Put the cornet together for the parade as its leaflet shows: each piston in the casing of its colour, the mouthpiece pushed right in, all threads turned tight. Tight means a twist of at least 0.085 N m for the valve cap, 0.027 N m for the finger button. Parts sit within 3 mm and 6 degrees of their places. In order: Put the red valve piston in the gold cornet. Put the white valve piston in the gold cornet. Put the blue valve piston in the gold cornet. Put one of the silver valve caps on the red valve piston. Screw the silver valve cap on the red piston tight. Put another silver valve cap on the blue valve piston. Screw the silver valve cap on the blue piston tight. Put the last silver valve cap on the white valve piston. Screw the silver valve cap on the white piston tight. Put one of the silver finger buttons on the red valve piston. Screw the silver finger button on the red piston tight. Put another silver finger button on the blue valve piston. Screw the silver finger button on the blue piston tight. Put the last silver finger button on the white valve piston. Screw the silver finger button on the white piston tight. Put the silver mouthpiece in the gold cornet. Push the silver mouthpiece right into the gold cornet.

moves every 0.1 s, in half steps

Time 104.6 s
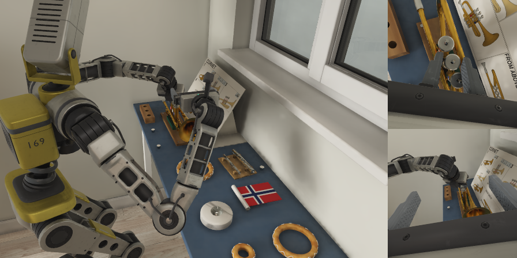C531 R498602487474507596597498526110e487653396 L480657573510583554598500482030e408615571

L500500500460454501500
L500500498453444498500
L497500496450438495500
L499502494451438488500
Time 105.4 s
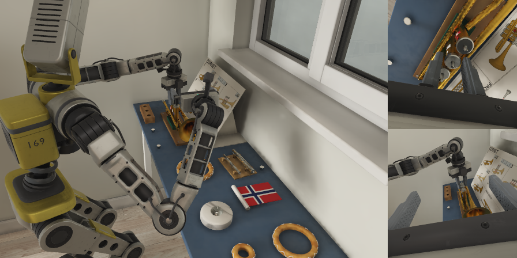C531 R498602487474507596597498526110e487653396 L480657572499600500573501568030e410619569

L500500500500452498500
L500500500502478500500
hold
L500500498500500500500
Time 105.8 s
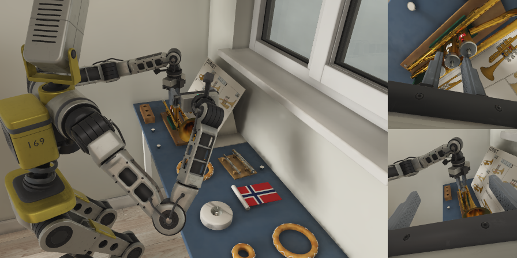C531 R498602487474507596597498526110e487653396 L480657572500600500556500583030e410619568

hold
hold
L500502500500500500470
hold
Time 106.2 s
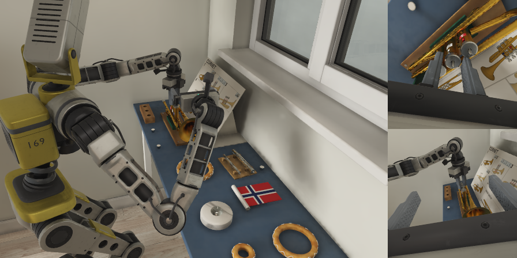C531 R498602487474507596597498526110e487653396 L480657572500600500556500583024e410620569

L500500500
hold
L500500500500526500500
L500500500500574500500
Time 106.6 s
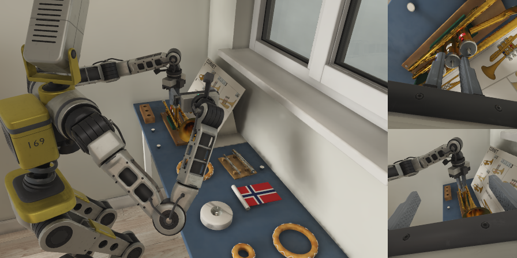C531 R498602487474507596597498526110e487653396 L480657572500600500562500578024e410619569

L500500500500608500500
L500500500500616500500
L500500500500618500500
L500500500500618500500
